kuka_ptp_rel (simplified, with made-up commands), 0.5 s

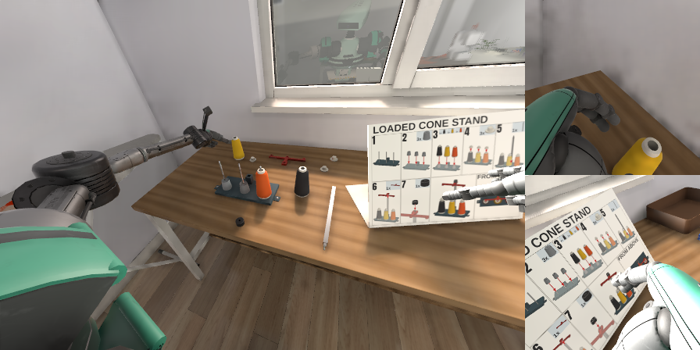R joints 71 57 -53 131 35 -80 119, 551 -129 238, 46 55 -70, 77 -64 1, 96, tips 15 -12 123, 23 106 124, 6 106 125, -10 40 66, -21 39 60. L joints 90 71 -92 62 46 -26 119, 682 631 132, 77 -18 -62, -23 -97 0, 57, tips 15 -11 124, 24 -82 125, 6 -83 125, -10 -41 66, -21 -39 59. Torso joints 186. Base. Head 33 28. Camera 165 49 483, 63 47 -61, 53 -84 -11

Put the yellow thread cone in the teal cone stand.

R: PTP_REL {A1 0.00, A2 -0.02, A3 -0.01, A4 -0.08, A5 0.00, A6 0.04, A7 -0.03}
L: PTP_REL {A1 -1.01, A2 -3.22, A3 0.02, A4 -4.09, A5 0.14, A6 1.25, A7 0.08}
L: GRIP(63.4)
L: SET_thumb({thumb_x -0.1, thumb_y 3.0, thumb_z 0.0})
L: SET_index({index_x 0.0, index_y -3.8, index_z 0.0})
L: SET_middle({middle_x 0.0, middle_y -2.7, middle_z 0.0})
